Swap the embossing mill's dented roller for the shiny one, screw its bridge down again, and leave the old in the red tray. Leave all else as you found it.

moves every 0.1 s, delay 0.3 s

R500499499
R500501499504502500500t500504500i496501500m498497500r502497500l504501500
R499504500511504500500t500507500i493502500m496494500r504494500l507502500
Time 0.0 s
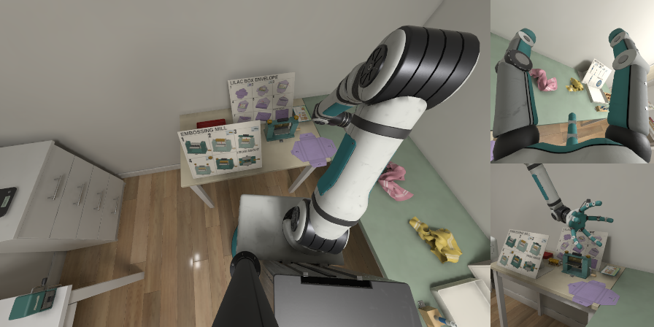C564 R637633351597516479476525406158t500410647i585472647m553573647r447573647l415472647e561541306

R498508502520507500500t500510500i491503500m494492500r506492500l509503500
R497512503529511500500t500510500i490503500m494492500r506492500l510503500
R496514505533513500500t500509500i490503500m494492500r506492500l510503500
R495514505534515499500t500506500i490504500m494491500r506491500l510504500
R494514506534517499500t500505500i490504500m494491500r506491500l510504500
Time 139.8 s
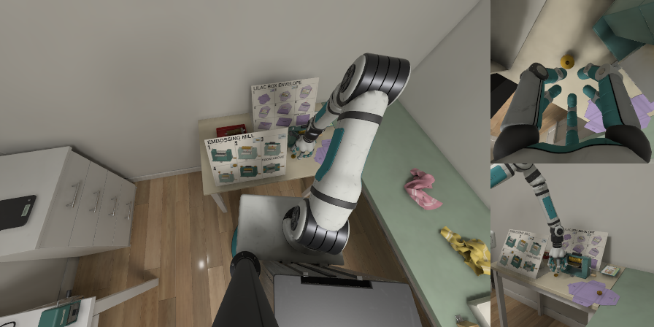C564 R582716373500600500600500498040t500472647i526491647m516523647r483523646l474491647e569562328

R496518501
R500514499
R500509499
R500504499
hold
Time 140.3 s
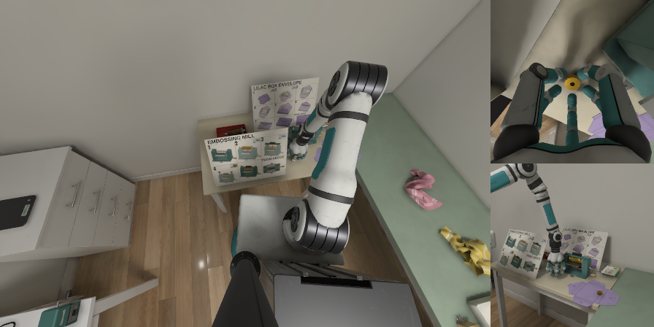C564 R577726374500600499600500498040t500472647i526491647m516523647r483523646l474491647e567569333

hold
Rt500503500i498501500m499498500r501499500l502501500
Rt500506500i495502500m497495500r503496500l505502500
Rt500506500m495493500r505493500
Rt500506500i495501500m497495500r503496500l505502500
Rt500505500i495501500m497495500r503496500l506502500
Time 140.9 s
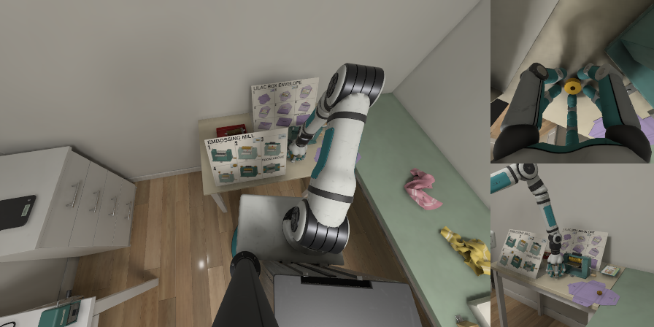C564 R577728374500600500600500498039t500473647i526492647m516523647r483522646l474491647e567571335

Ri495501500m498497500r503497500
Rt500504497i495502497m496494497r504495497l506502497
Rt500508495i490504494m492490493r507491494l511503493
Rt500509495i488504493m491488492r508489493l512504493
Rt500510495i487504493m491488492r508489493l513504493
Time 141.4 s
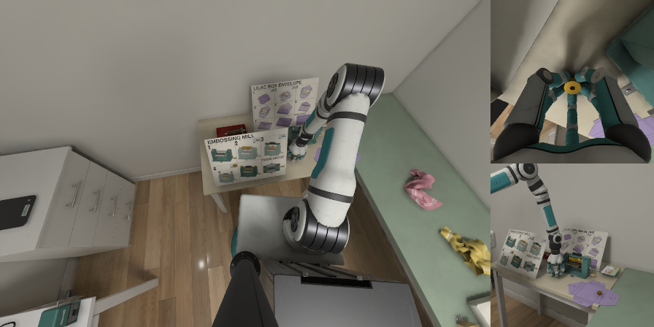C564 R577728374500600500600500498024t500481647i520493647m512516648r488517647l480494647e567571335

Rt500511494i485505492m490487491r509488492l514504492
Ri485505491m490486490r510488491l515504491
Rt500512494
R501497499i484505491m489485490r511487491l516504491
R501490499
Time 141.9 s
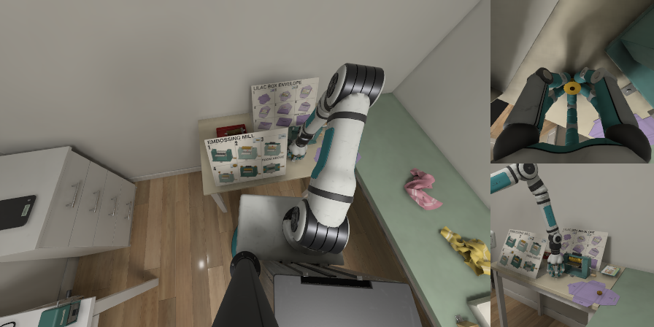C564 R577728374500600500600500498021t500482646i518494646m511515646r488515646l482494646e567571335

R501481500500498500500t500513493i483505490m489485489l517505490
R505469504500492500500r511487490
R510459509500484501500m488484489r512486490
R514455513500477501500t500514492i482506489l518504489
R516455517500472500500t500515491i480506488m487483487r513485488l519505488
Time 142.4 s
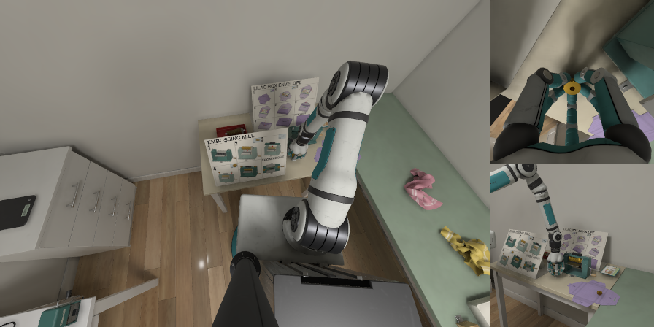C564 R577724374500600500600500500021t500482646i518494646m511515646r489515646l482494646e567568333

R515455519500469500500
R511457522500468500500
R500463526500466500500t500514492l519504489
R489471530500465500500
R479479533500465500500
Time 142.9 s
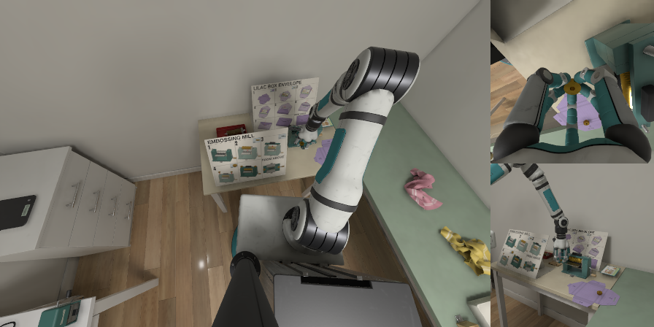C564 R584700382500600500590500543020t500482646i518494646m511515646r489515645l482495645e567556323

R474487533500467500500
R477496526500475500500
R484503518500483500500
R492507509500490500500
R498508502
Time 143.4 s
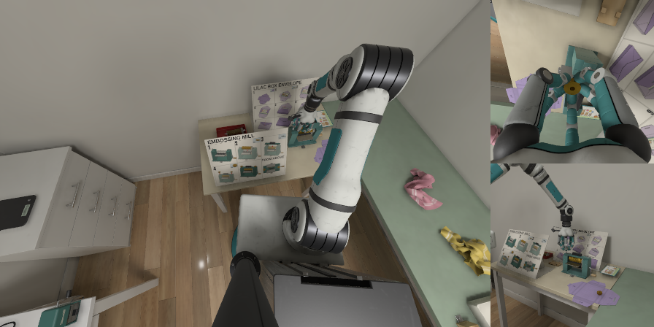C564 R577686399500600500546500589020t500482646i518494646m511515646r489514645l482495645e562556324

R500505499
R500501499501500500500
hold
R501499499
Rr513485489l519503489
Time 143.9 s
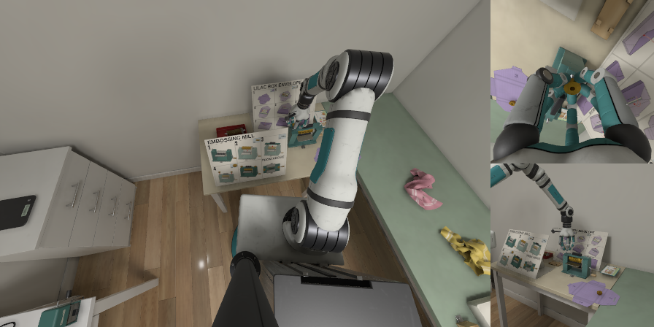C564 R572689404500600499530501595020t500482646i518494646m511515646r489514645l482495645e560560328

hold
hold
R501499499
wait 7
R501502499
R501505498
R500506498
R500506499
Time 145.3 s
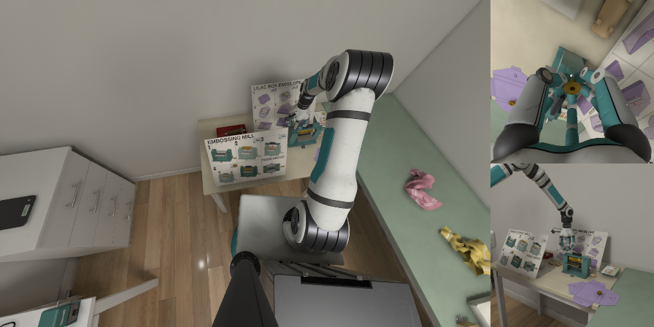C564 R572690404500600500530500595020t500482646i518494646m511515646r489514645l482494645e560560328

R500506499
R501505499i479505487r514486489l519502490
R501503499
hold
hold
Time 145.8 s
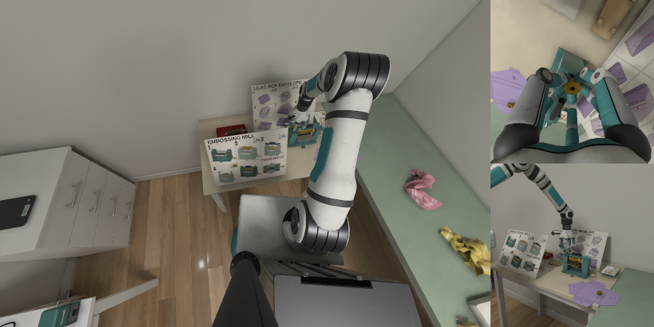C564 R572693404500600500530500595020t500482646i518494646m511515646r489514645l482494645e560562329

R501500499500522500500
R501500499500544500500
R501500500500552500500
R501500500500553500500
R501500499501553500500
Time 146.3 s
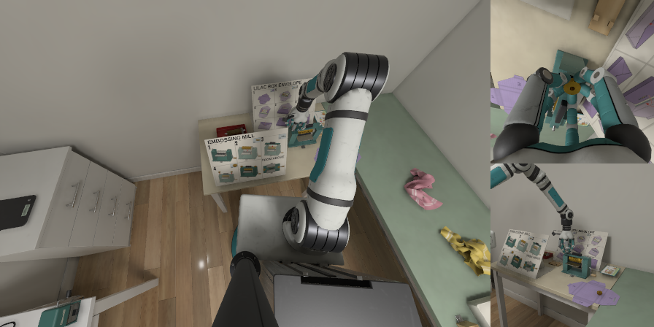C564 R572694404500600500550500586020t500482646i518493646m511514646r489515645l482493646e561562330

R501500499501552500500
R501500500500552500500
R501500500500553500500
R501500500500553500500
R501500500501552500500
